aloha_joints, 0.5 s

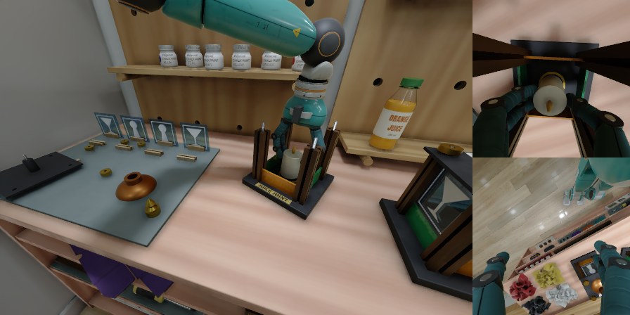R joints 112 108 -75 133 122 -98 -39, 270 -326 386, 0 0 -100, 0 100 0, 126, tips 0 -75 146, 12 74 147, -12 74 147. L joints 81 50 -81 78 -95 75 -42, 536 224 89, 1 4 -100, 4 -100 -4, 40, tips 0 29 145, 12 -29 147, -12 -29 146. Torso joints 480. Base. Head 45 32. Camera 171 63 316, 60 60 -53, 71 -71 0
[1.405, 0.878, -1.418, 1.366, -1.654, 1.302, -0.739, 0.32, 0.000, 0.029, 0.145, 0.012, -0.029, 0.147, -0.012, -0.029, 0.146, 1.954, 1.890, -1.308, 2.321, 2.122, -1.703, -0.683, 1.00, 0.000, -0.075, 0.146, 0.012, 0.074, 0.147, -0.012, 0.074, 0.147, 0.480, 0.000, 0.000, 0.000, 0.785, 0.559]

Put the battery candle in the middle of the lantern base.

[1.389, 0.860, -1.424, 1.344, -1.665, 1.284, -0.743, 0.20, 0.000, 0.016, 0.142, 0.012, -0.018, 0.144, -0.012, -0.018, 0.144, 1.954, 1.890, -1.308, 2.321, 2.122, -1.703, -0.683, 1.00, 0.000, -0.075, 0.146, 0.012, 0.074, 0.147, -0.012, 0.074, 0.147, 0.480, 0.000, 0.000, 0.000, 0.783, 0.559]
